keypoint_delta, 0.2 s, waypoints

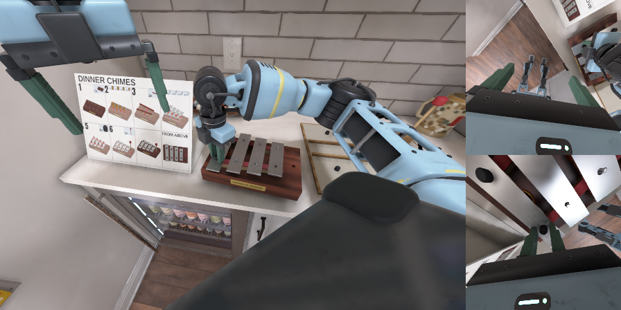R -49 341 341, 0 100 0, 70 0 -71, 24. L -166 120 211, 0 100 0, 86 0 51, 110. Base. Camera 438, 0 71 71, 100 0 0

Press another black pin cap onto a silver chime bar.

R504481500500500500500500500 L500500500 B500500500
